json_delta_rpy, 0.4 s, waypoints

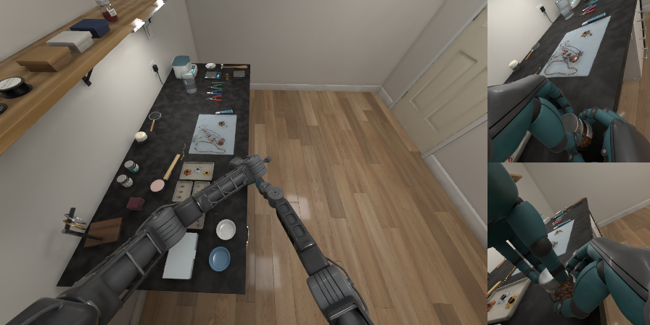R 620 125 27, -1 91 -42, 100 1 1, 41, tips 15 14 125, 24 70 125, 5 70 125, -10 43 56. L 620 129 67, 1 1 -100, -56 -83 -1, 32, tips 15 -23 124, 20 -69 125, 4 -71 125, -12 -64 122. Base. Head 13 57. Camera 229 16 771, 54 13 -84, 23 -97 0

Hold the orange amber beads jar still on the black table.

{"right": {"position": {"x": -0.4, "y": 0.4, "z": -0.8}, "rotation": {"roll": 0.0, "pitch": 0.1, "yaw": -0.1}, "grip": 0.28, "thumb": {"thumb_x": 3.2, "thumb_y": 43.0, "thumb_z": -14.0}, "index": {"index_x": -3.0, "index_y": -21.7, "index_z": -6.9}, "middle": {"middle_x": -0.1, "middle_y": -20.8, "middle_z": -8.2}, "ring": {"ring_x": 0.0, "ring_y": 0.1, "ring_z": 0.0}}, "left": {"position": {"x": -1.3, "y": -0.9, "z": -1.3}, "rotation": {"roll": -0.1, "pitch": 0.2, "yaw": 0.0}, "grip": 0.18, "thumb": {"thumb_x": 3.0, "thumb_y": -35.6, "thumb_z": -13.1}, "index": {"index_x": 0.0, "index_y": 20.8, "index_z": -5.9}, "middle": {"middle_x": 1.0, "middle_y": 15.8, "middle_z": -5.8}, "ring": {"ring_x": 0.0, "ring_y": 0.1, "ring_z": 0.0}}}
